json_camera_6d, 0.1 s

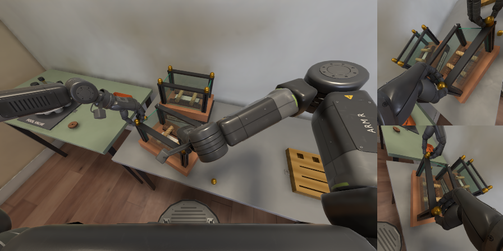R -13 86 496, 0 62 78, -39 -72 57, 15, tips 12 31 123, 21 65 125, 4 57 124, -13 58 121, -28 60 109. L -231 -20 578, -1 62 78, -83 43 -35, 16, tips 20 -33 124, 21 -65 125, 4 -63 125, -12 -59 122, -28 -62 109. Base. Head 0 51. Camera 657, 0 -62 -78
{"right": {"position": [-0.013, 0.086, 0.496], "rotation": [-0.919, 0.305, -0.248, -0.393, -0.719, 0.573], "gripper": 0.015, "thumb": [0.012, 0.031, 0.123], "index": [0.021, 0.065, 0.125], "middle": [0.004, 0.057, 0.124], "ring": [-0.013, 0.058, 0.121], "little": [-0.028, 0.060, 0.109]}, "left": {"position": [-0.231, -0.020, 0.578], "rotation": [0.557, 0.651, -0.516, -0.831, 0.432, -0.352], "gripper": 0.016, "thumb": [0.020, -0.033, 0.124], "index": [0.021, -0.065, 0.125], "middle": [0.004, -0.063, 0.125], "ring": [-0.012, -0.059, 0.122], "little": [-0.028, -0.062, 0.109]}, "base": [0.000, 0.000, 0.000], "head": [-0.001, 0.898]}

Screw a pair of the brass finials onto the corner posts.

{"right": {"position": [-0.014, 0.086, 0.495], "rotation": [-0.981, 0.149, -0.124, -0.193, -0.767, 0.612], "gripper": 0.000, "thumb": [0.019, 0.057, 0.113], "index": [0.021, 0.051, 0.120], "middle": [0.005, 0.050, 0.121], "ring": [-0.013, 0.058, 0.121], "little": [-0.028, 0.061, 0.109]}, "left": {"position": [-0.229, -0.020, 0.578], "rotation": [0.339, 0.739, -0.582, -0.941, 0.268, -0.207], "gripper": 0.000, "thumb": [0.016, -0.058, 0.114], "index": [0.020, -0.049, 0.120], "middle": [0.005, -0.055, 0.122], "ring": [-0.012, -0.059, 0.122], "little": [-0.028, -0.062, 0.109]}, "base": [0.000, 0.000, 0.000], "head": [0.000, 0.897]}
